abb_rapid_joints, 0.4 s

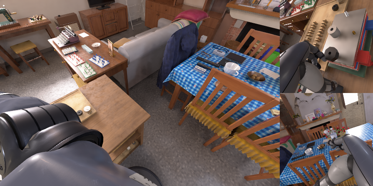R joints -10 46 64 126 82 -75 52, 406 -451 529, 61 63 -48, 78 -59 22, 96, tips 15 -12 123, 21 106 124, 4 106 125, -13 107 122, -28 104 102. L joints -39 76 -114 87 113 98 18, -177 550 132, -1 0 -100, -85 -52 1, 35, tips 15 -11 125, 13 -80 125, 6 -43 74, -10 -40 66, -21 -39 60. Torso joints 861. Base. Head 35 51. Camera 111 44 747, 52 36 -77, 57 -82 0
T_ROB_R: MoveAbsJ [-10.1,45.9,63.8,125.8,82.3,-74.6,51.6], vmax, fine, tool0;
T_ROB_R: g_MoveTo 96.0;
T_ROB_R: Set_thumb [14.9,-12.0,123.1];
T_ROB_R: Set_index [21.1,105.6,124.2];
T_ROB_R: Set_middle [3.9,106.3,125.3];
T_ROB_R: Set_ring [-12.5,106.7,121.6];
T_ROB_R: Set_little [-28.2,104.3,102.2];
T_ROB_L: MoveAbsJ [-38.6,76.2,-114.0,87.2,113.0,97.9,18.1], vmax, fine, tool0;
T_ROB_L: g_MoveTo 35.4;
T_ROB_L: Set_thumb [14.7,-11.0,124.6];
T_ROB_L: Set_index [13.1,-79.7,125.2];
T_ROB_L: Set_middle [5.8,-43.2,74.1];
T_ROB_L: Set_ring [-9.6,-40.3,66.3];
T_ROB_L: Set_little [-21.0,-38.8,59.9];
Set_torso [861.3];
Set_base [0.0,0.0,0.0];
Set_head [34.6,50.8];

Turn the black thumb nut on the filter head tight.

T_ROB_R: MoveAbsJ [-10.2,45.8,64.2,125.8,82.5,-74.8,51.4], vmax, fine, tool0;
T_ROB_L: MoveAbsJ [-36.9,78.1,-112.9,93.9,111.6,97.6,12.7], vmax, fine, tool0;
T_ROB_L: g_MoveTo 40.2;
T_ROB_L: Set_thumb [14.8,-10.8,124.5];
T_ROB_L: Set_index [15.3,-87.1,125.0];
T_ROB_L: Set_middle [5.7,-43.2,74.2];
T_ROB_L: Set_ring [-9.7,-40.4,66.3];
T_ROB_L: Set_little [-20.7,-38.7,59.9];
Set_base [0.1,0.0,-0.1];
